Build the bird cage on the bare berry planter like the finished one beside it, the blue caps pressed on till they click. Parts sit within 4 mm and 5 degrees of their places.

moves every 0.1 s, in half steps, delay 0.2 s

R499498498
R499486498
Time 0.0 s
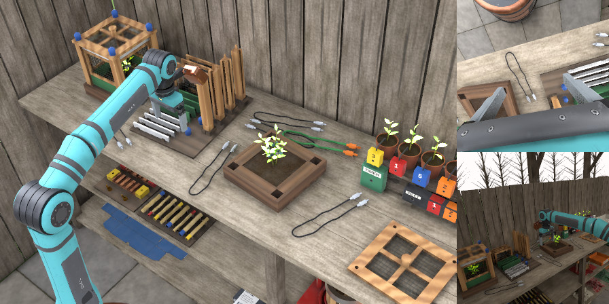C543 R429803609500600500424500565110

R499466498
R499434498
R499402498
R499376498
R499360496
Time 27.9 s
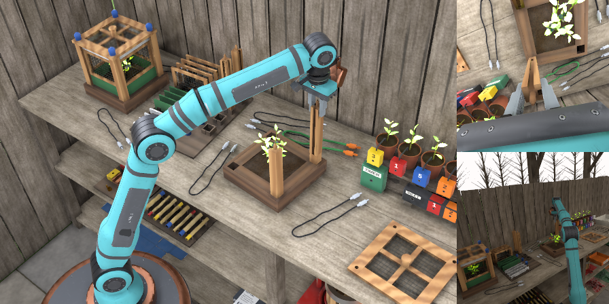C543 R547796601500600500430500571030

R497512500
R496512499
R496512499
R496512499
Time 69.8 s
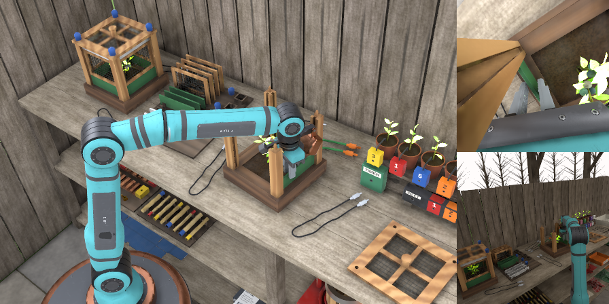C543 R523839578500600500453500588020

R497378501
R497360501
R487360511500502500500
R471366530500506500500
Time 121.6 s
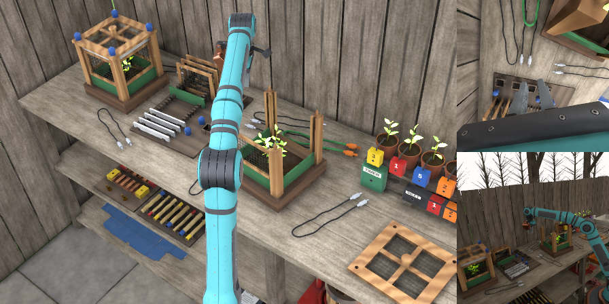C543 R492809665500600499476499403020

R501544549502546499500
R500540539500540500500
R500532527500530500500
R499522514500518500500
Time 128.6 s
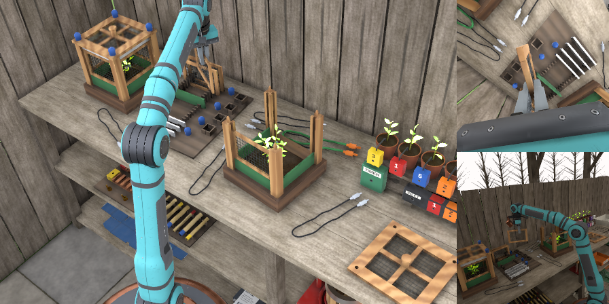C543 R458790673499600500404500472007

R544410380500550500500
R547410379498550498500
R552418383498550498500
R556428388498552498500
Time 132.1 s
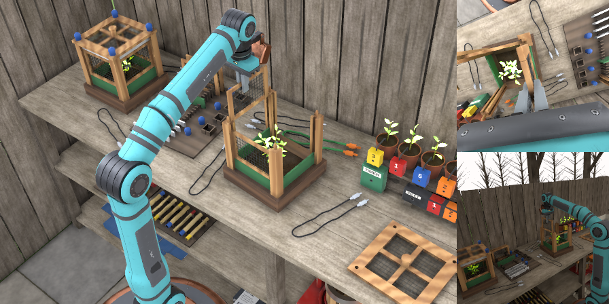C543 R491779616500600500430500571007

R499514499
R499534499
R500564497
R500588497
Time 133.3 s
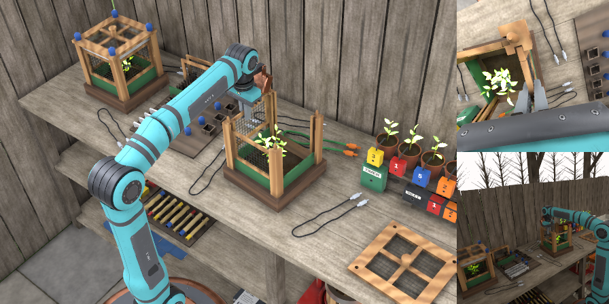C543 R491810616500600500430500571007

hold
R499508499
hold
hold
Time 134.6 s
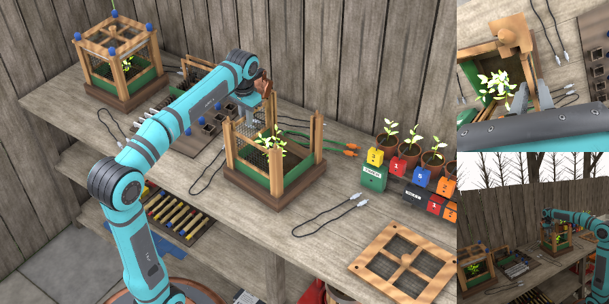C543 R491810616500600500430500571019

R490396524500488500500
R483424548500476500500
R476460570500464500500
R469496588500456500500
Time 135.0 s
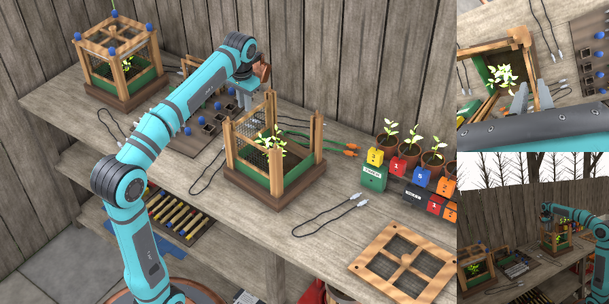C543 R490795619500600500426500567019

R466522598500452500500
R462534598500450500500
R460540598500450500500
R453540595500450500500
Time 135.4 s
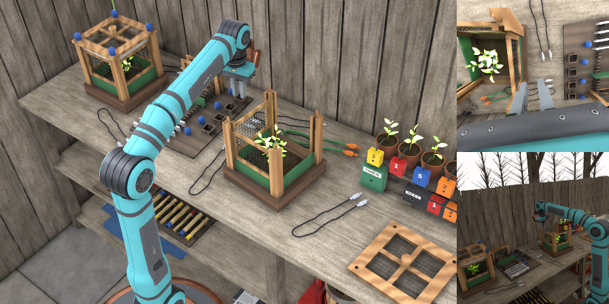C543 R485796633500600500412500547019

R447544593501450502500
R439544595503450501500
R431546594502450501500
R424548596502450500500
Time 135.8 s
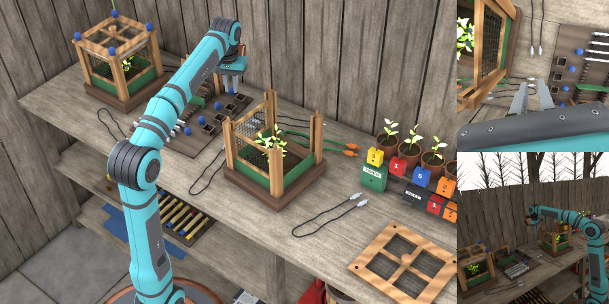C543 R477803649500600499402500521019

R416550595500450500500
R413550596500450500500
R410550594500450502500
R411548594502450502500
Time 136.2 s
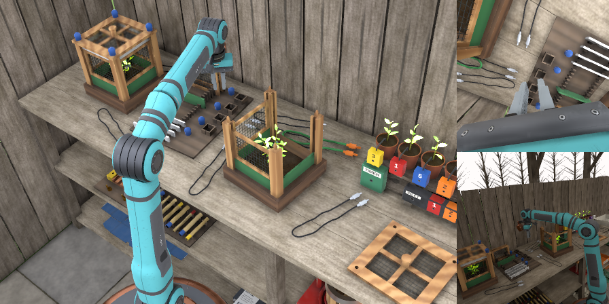C543 R465811664501600499400501493019

R415546591502450502500
R420544589502450500500
R425542587502450501500
R431540584500448500500
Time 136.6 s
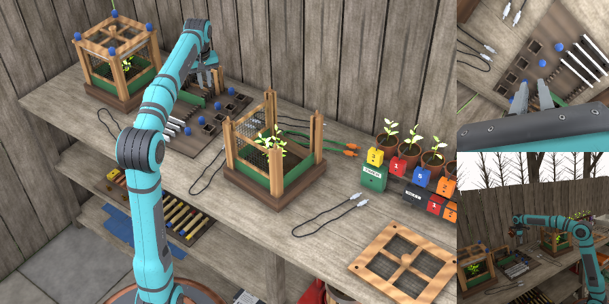C543 R451819679500600500406500466019

R438538582500450500500
R441538586502450501500
R437544593502452501500
R439548591502454501500
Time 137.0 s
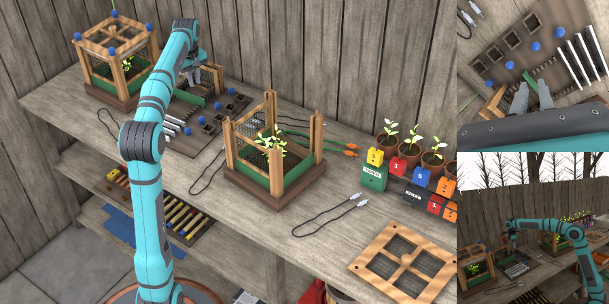C543 R440826693501600500419500441019

R445550582500454500500
R458546562500462500500
R472540540501472501500
R484528521501484502500
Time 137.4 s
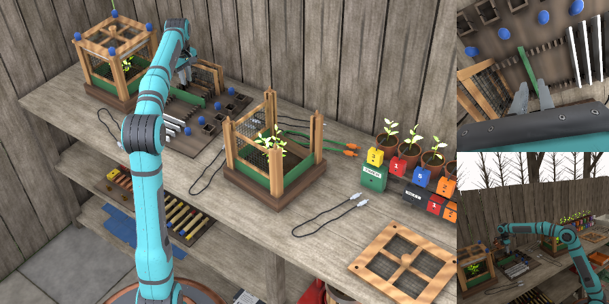C543 R432834707501600500436500423019

R493516508
R498506501
hold
hold
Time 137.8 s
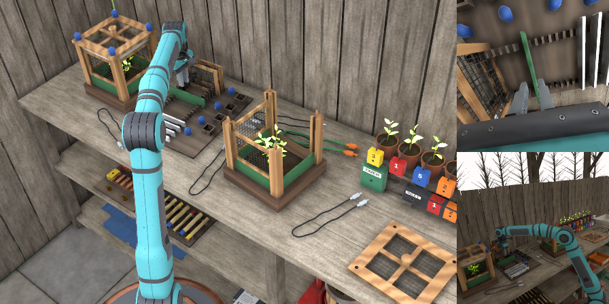C543 R430838710500600500442500419019

hold
R510510490
R523526481
R538544470
R546554465
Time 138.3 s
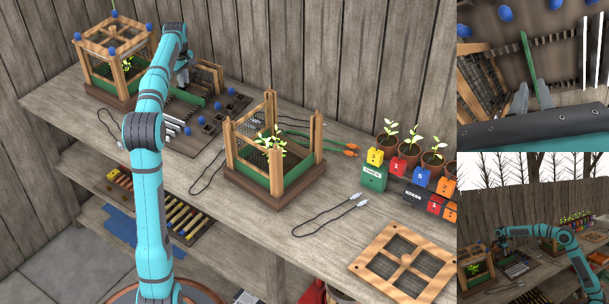C543 R431839709500600500442500419019

R538554471
R524546478
R512530489
hold
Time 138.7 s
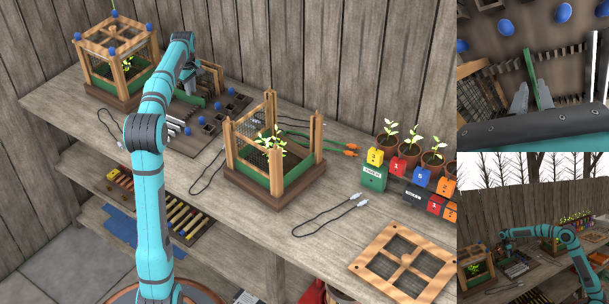C543 R437847705500600500442500419019

hold
hold
hold
R499496496500500500481
hold
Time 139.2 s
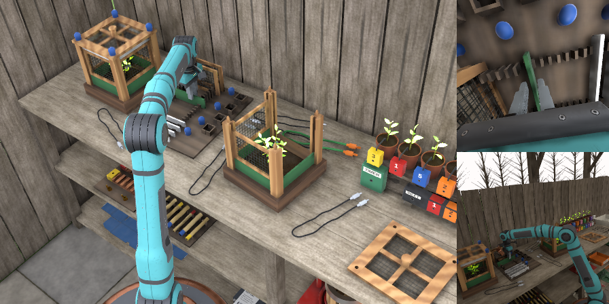C543 R437850705500600500442500419019

hold
hold
R499494498
R500476497
R500454497
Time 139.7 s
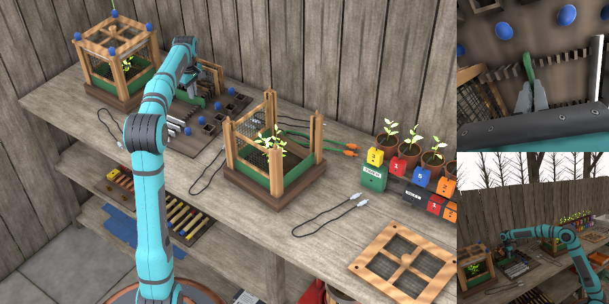C543 R437850704500600500442500419007

R502420496500502500500
R504392492
R514374475500504500500
R526366457500504500500
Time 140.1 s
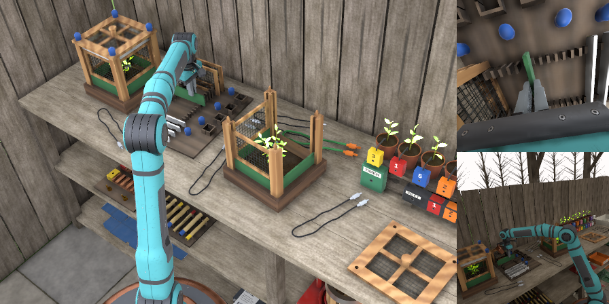C543 R437843704500600500442500419007

R535366442500504500500
R537366435500504500500
R540370433
R541372431500504500500
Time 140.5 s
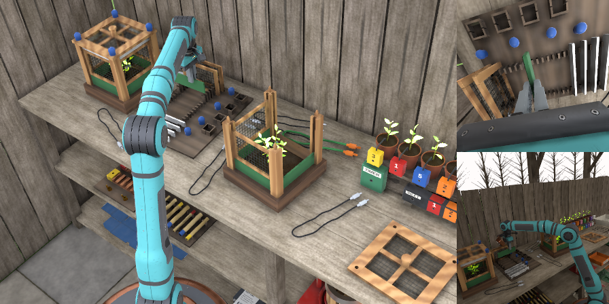C543 R441823698500600500440500420007

R542372430
R544372429500504500500
R546376426
R550378421500504500500
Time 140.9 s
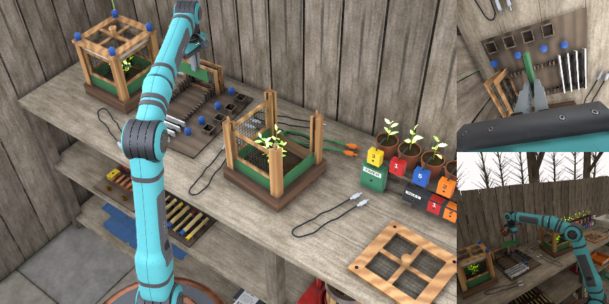C543 R447805689500600500439500421007

R554384417500504500500
R560392411499504498500
R567400408499504498500
R570408402
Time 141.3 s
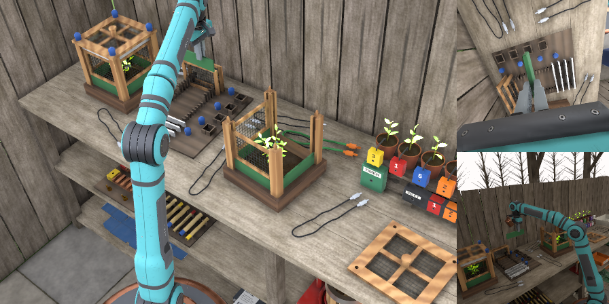C543 R456784676499600500437500422007

R577420398500500500500
R581432394
R587446389500498500500
R590456386
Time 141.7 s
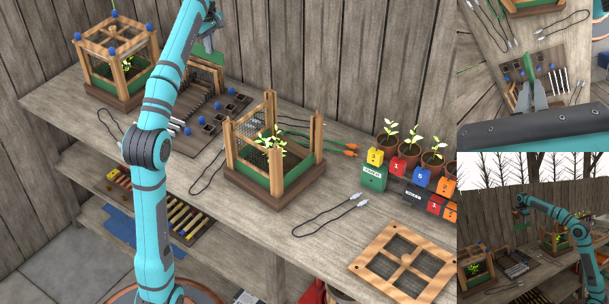C543 R467770661500600500436500423007

R596466387499496498500
R599472390
R605478394499496498500
R611484401
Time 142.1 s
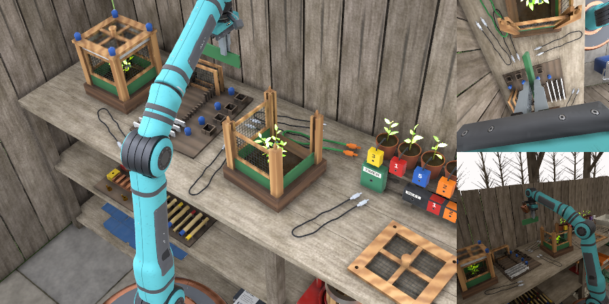C543 R481763644500600500437500422007

R618488407500502500500
R623492416499506498500
R630498426499510498500
R635506435499512498500
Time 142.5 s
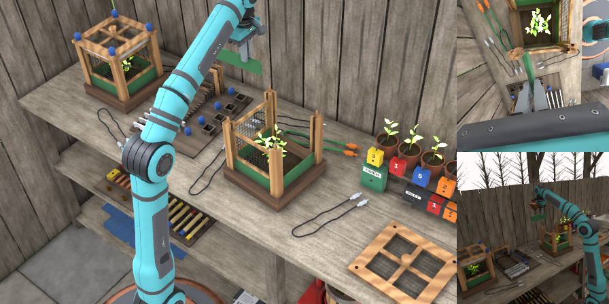C543 R499761628499600500438500422007

R637510443499514498500
R636516450500514500500
R617534457499512499500
R595558467499508499500
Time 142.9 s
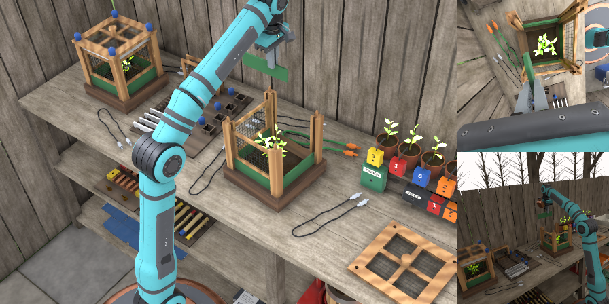C543 R520761618500600500433500426007

R557582479499506499500
R527598490
R507592496
R499578499501500499500
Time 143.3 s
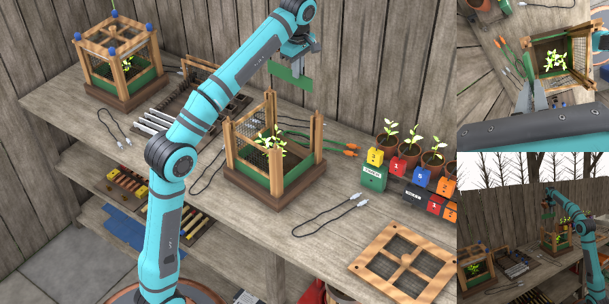C543 R535771613500600500429499429007

R499560499
R497546500
R497530500
R497514500
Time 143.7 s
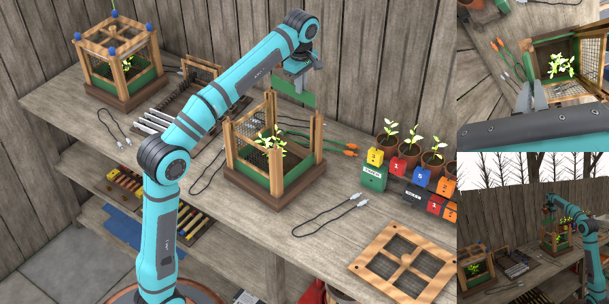C543 R535783613500600500429500430007

hold
hold
hold
hold
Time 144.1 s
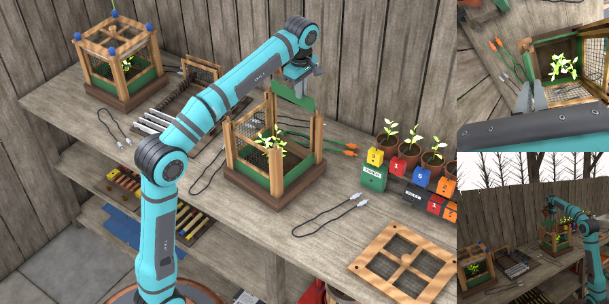C543 R535787613500600500429500429007

hold
hold
R496496499
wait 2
R497498500
R497500500
R497504500
R497508500
R497512500
R497514500
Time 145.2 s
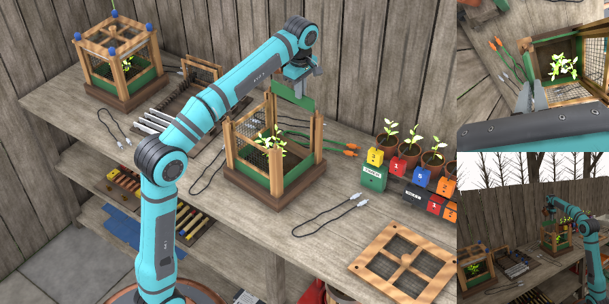C543 R535787613500600500429500429007

R499514499
R499512499
R499512499
hold
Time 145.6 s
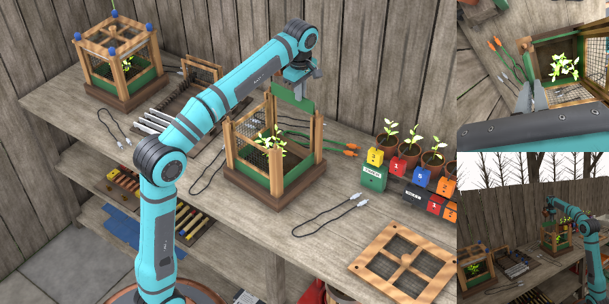C543 R535790613500600500429500429007

hold
hold
R496500499
hold
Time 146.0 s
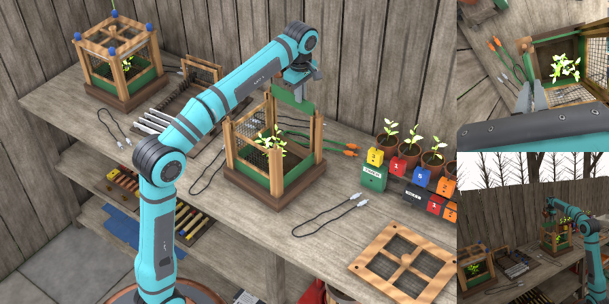C543 R535791613500600500429500429007

hold
R499518499500500500509
R499542499
R499578499
R499606499
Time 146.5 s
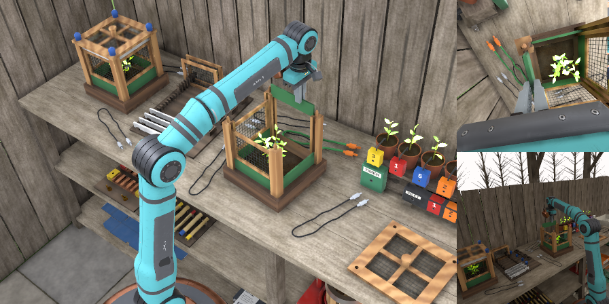C543 R535793613500600500429500429007

R499624499
R497626500
R497606500500500500509
R497578500500504500500
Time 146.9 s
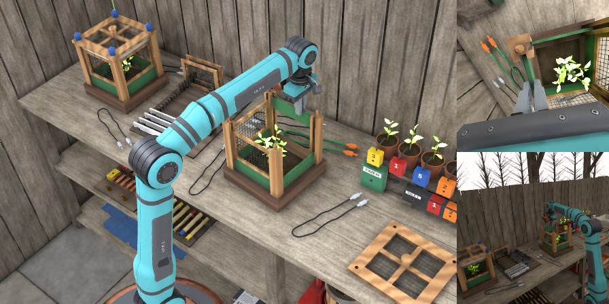C543 R535810613500600500429500429007

R499546499500532500509
R499520499501560499500
R499506499501558499509
R498502499501540498509
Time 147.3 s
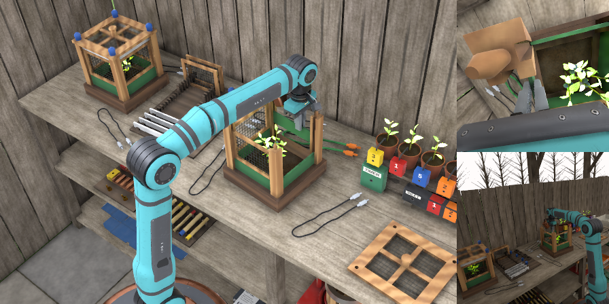C543 R535822613500600500424500435009

R498520499500518500509
R498542499500508500509
R497568496500504500509
R497580496
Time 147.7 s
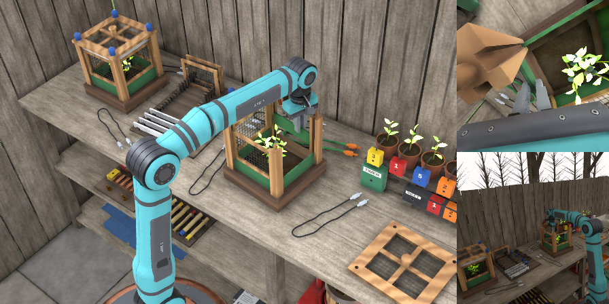C543 R535824613500600500412500452013

R497574496500502500509
R497558496
R498534499500500500509
hold
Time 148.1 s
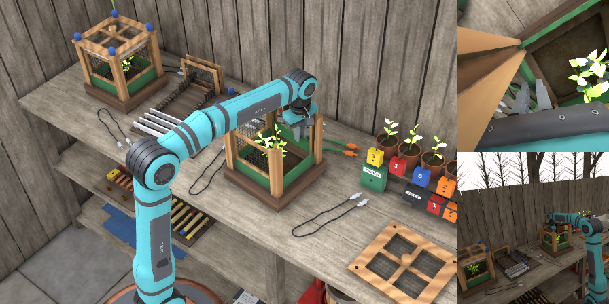C543 R535836613500600500412500453014

hold
hold
R496498498500500500510
R496498498500500500506
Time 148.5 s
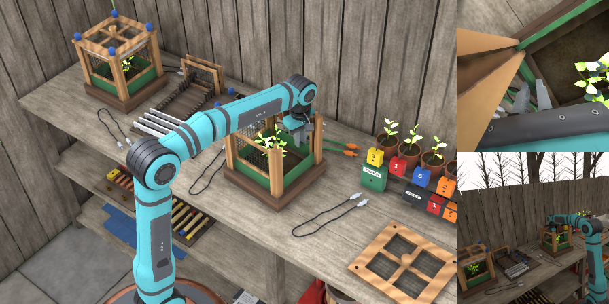C543 R535839613500600500412500453014

R498494499
R498478499
R498454499
R498418499
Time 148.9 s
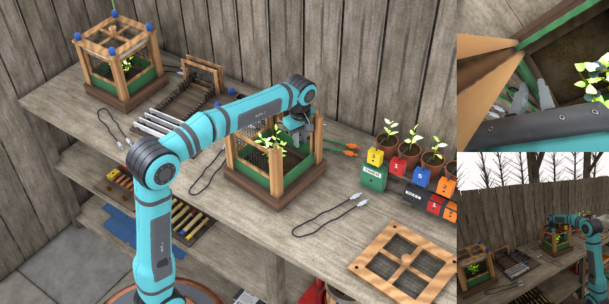C543 R535839613500600500412500453020

R497390501
R498370512
R498364529500498500500
R500374559500488500500
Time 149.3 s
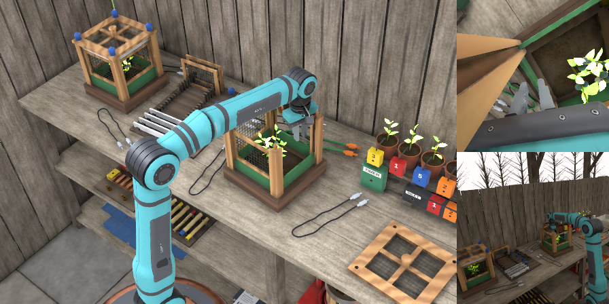C543 R535827613500600500412500453020

R499394590499478502500
R499426618500468500500
R496454637500462500500
R487476644500458500500
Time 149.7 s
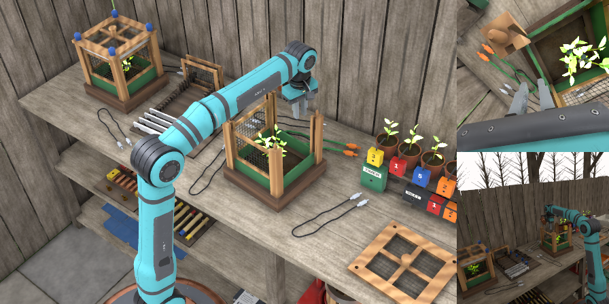C543 R536808622500600500415500447020

R473490646500456500500
R455500642500464500500
R438506637500474500500
R424508629
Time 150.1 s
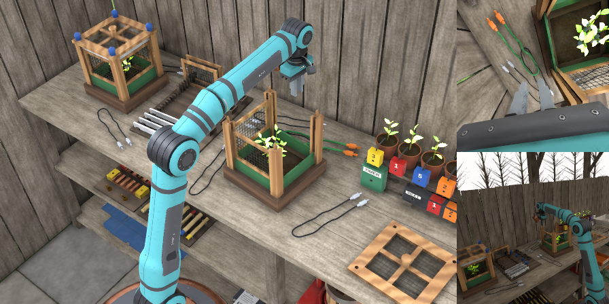C543 R534804645500600500429500430020

R414512623
R404514615
R396516610
R390516602
